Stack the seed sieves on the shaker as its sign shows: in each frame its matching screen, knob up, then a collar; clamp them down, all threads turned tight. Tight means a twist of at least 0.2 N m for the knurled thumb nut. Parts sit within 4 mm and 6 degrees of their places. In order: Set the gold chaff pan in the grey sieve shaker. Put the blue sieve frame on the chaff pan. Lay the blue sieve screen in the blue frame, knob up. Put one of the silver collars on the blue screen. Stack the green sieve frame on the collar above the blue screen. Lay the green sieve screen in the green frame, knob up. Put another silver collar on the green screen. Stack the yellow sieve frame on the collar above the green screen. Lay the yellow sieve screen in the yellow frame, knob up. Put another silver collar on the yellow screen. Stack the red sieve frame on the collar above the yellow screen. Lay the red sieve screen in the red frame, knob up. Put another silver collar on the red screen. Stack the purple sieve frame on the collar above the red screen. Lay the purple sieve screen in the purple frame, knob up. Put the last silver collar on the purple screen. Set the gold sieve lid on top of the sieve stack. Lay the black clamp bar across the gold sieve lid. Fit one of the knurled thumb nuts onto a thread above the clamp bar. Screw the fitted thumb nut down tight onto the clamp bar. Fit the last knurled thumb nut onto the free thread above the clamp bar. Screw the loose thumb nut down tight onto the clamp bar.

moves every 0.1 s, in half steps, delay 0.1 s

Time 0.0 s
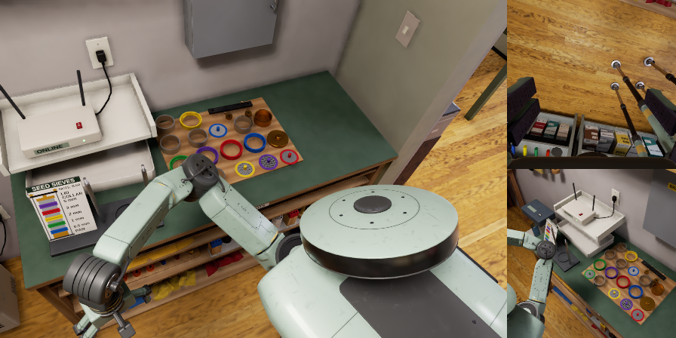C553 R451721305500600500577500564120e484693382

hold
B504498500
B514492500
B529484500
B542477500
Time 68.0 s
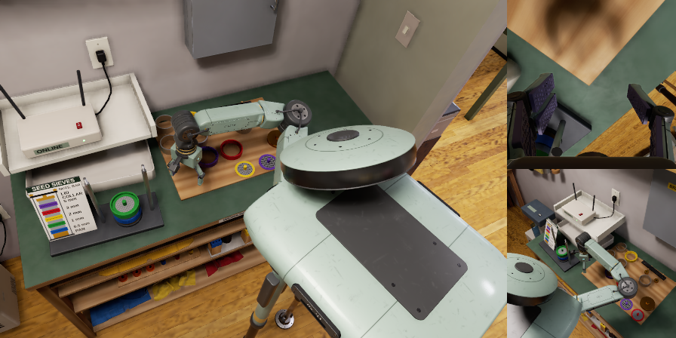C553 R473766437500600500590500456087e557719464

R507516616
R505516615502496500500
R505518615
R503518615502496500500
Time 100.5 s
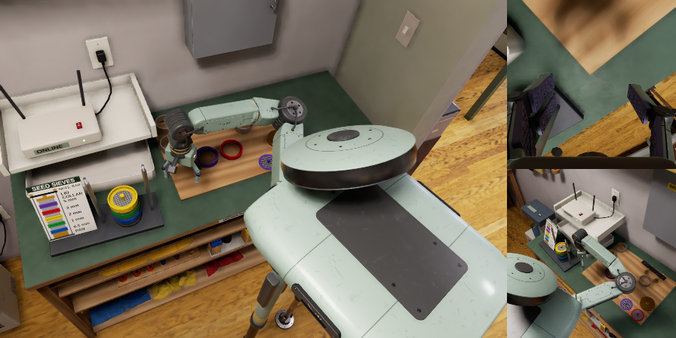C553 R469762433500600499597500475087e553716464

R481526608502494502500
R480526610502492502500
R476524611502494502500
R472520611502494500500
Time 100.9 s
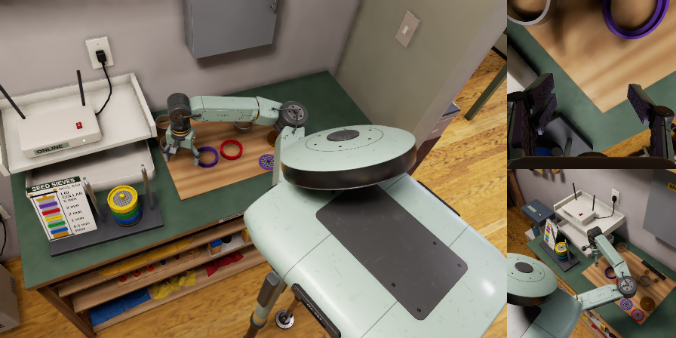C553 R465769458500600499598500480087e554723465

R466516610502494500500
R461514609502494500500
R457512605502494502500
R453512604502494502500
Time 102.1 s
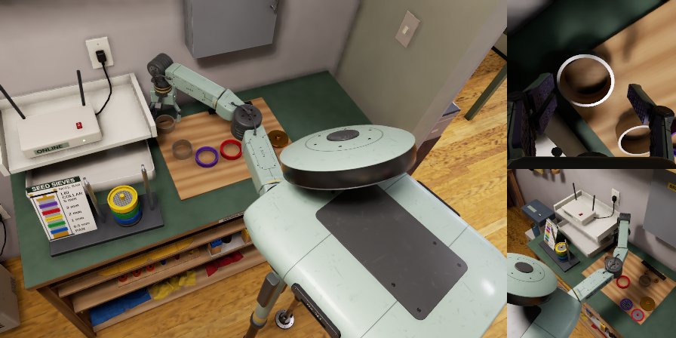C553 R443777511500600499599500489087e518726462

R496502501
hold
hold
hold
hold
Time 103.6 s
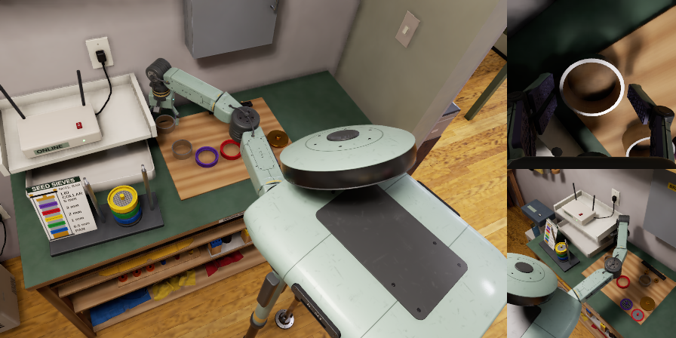C553 R441783511500600500599500489087e517728462

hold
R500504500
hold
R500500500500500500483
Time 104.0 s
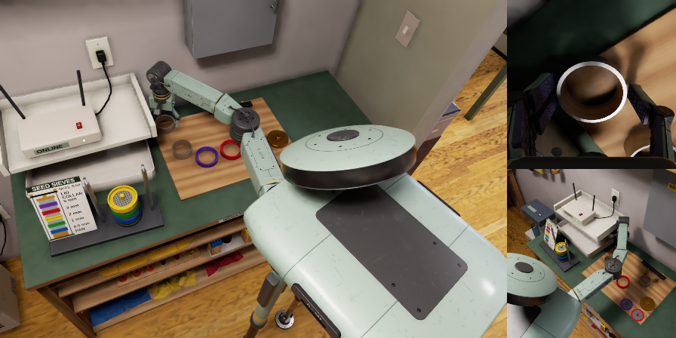C553 R442785511500600500599500489087e518730462

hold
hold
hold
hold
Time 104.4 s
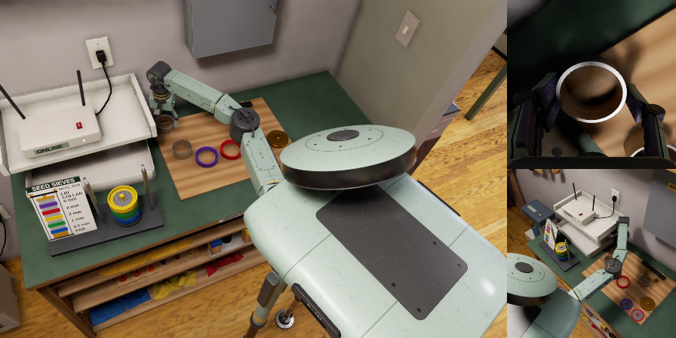C553 R442785511500600500599500489076e518730462

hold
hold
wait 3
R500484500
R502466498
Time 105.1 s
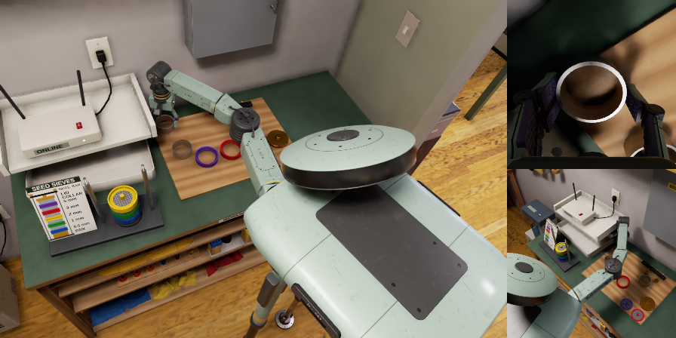C553 R442785511500600500599500489075e518730462

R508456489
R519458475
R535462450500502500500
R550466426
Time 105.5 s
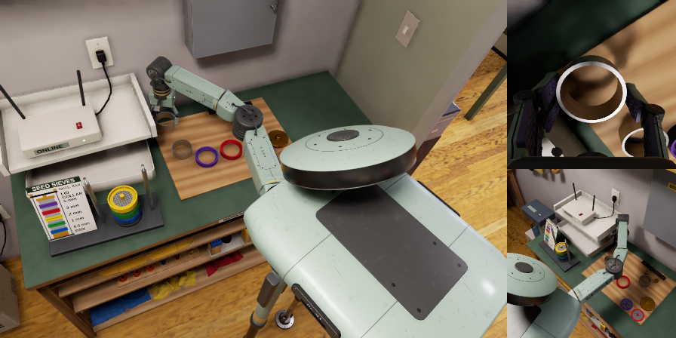C553 R443778508500600501599500489075e521726462

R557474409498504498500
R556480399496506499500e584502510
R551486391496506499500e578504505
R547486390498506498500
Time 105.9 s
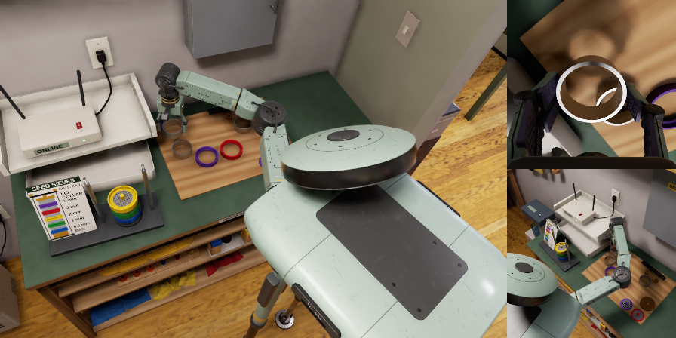C553 R454772491500600501599501486075e540724465

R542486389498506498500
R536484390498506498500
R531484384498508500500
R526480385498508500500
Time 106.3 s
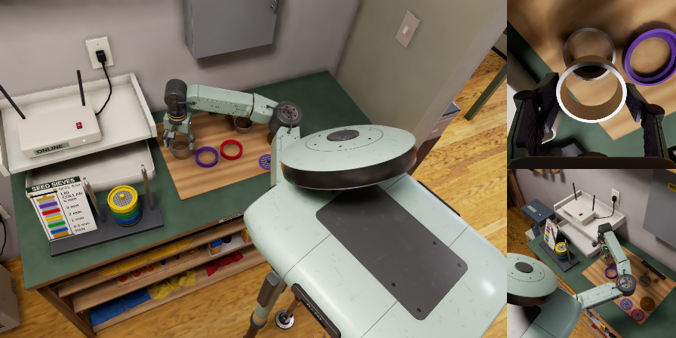C553 R463769466500600501598501481075e553722465

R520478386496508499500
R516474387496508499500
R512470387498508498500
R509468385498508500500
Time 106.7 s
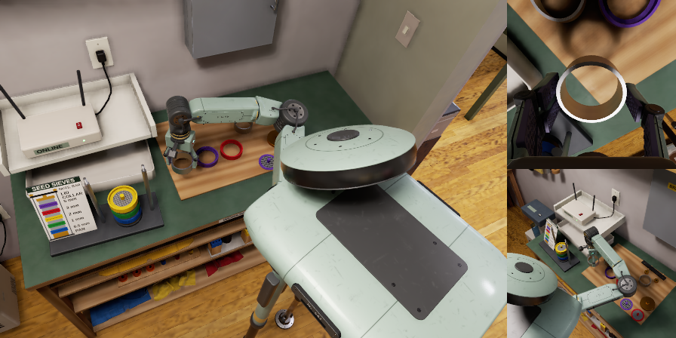C553 R467765446500600501597500476075e554719464

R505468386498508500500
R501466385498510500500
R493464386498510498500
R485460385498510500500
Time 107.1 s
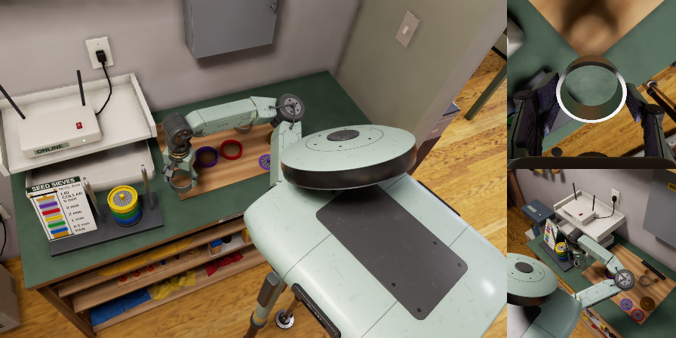C553 R469757420500600501595501469075e545709462

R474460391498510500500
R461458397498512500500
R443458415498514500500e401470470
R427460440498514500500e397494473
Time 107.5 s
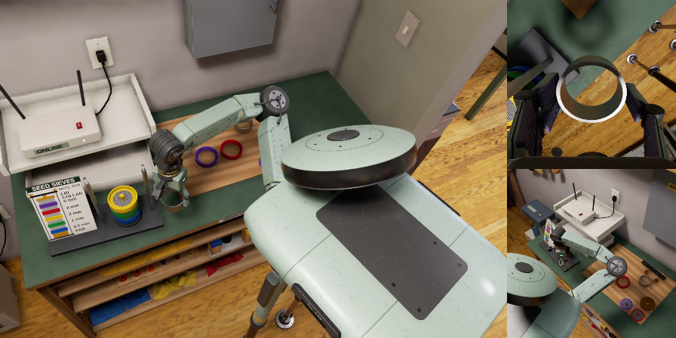C553 R463749398500600501592500462075e527699457

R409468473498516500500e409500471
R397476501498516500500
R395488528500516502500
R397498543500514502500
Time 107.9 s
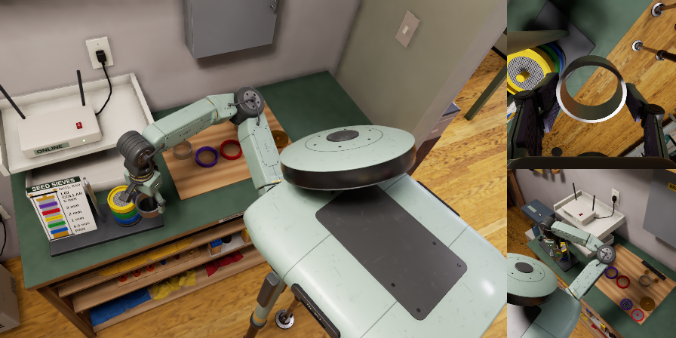C553 R444743394501600500588499452075e510698450

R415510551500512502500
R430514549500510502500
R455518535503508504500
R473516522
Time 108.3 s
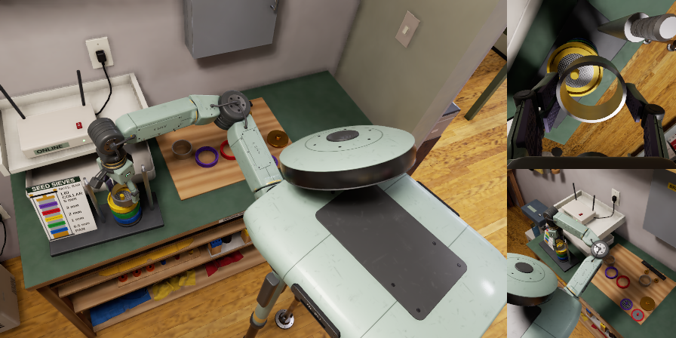C553 R429745402501600499584499445075e504700448

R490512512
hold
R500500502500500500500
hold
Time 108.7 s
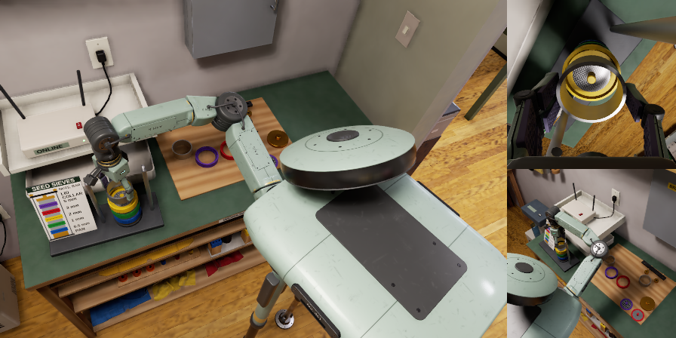C553 R425747405500600500583500444075e503701448

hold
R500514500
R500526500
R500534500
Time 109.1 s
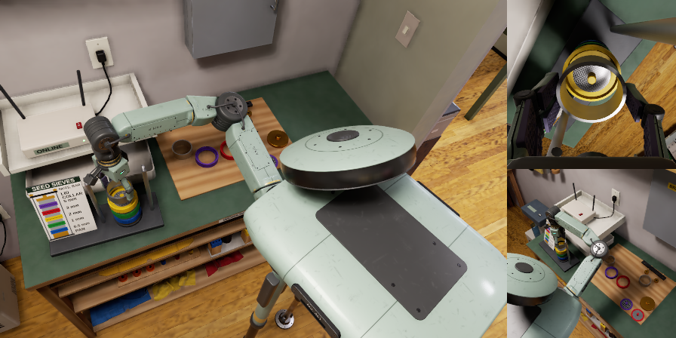C553 R425749405500600500583500444075e503702449

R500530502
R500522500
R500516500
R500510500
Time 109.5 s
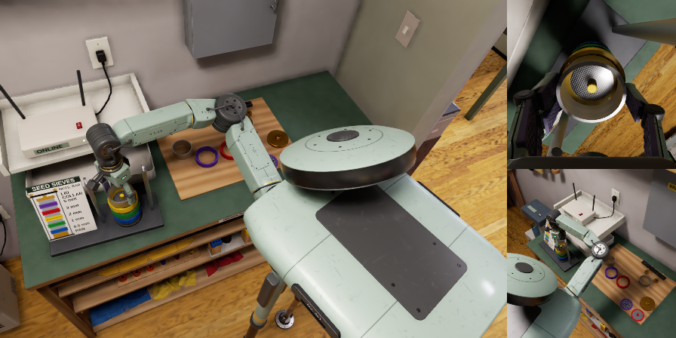C553 R425754405500600500583500444075e503704450

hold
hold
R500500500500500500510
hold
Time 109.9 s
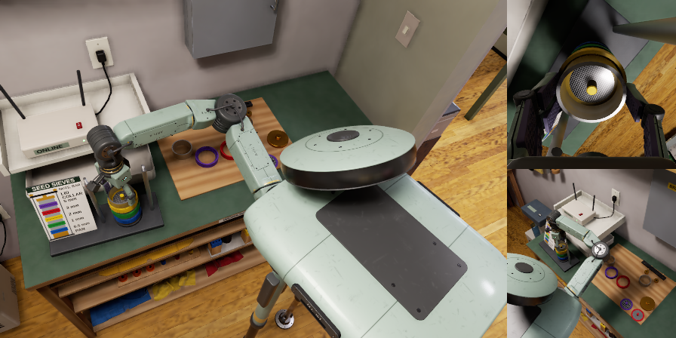C553 R425755405500600500583500444075e503705450

hold
hold
R500492500
R500476500
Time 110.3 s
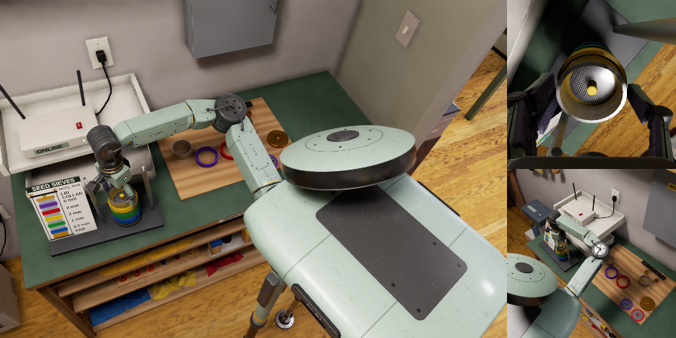C553 R425755405500600500583500444086e503705450

R504460499
R505450495
R520456485500498500514
R542468468
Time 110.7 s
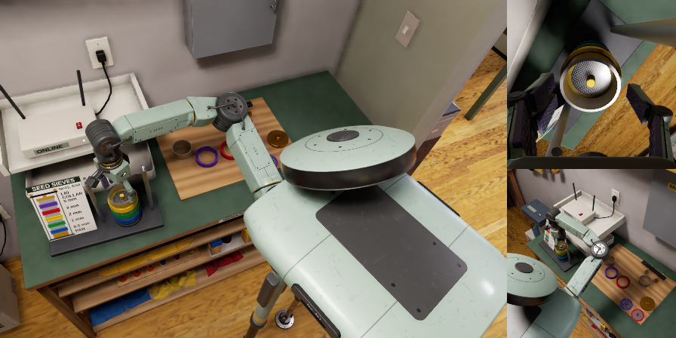C553 R426747405500600500583500444086e504700448

R566482452500496500500
R584492441
R597504445500494498500
R607516456
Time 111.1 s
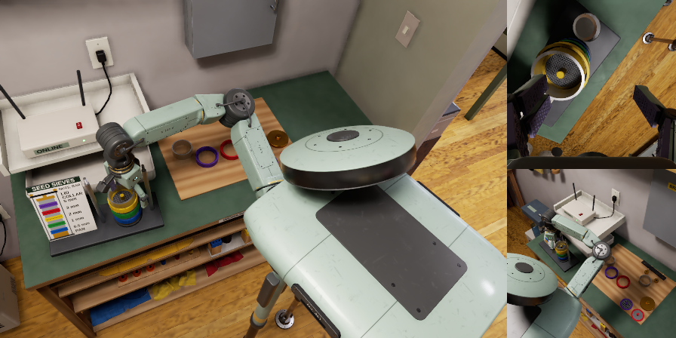C553 R437743396499600501584501446100e509698450

R604524481498496498500
R604530507
R595532541498498498500
R583532567
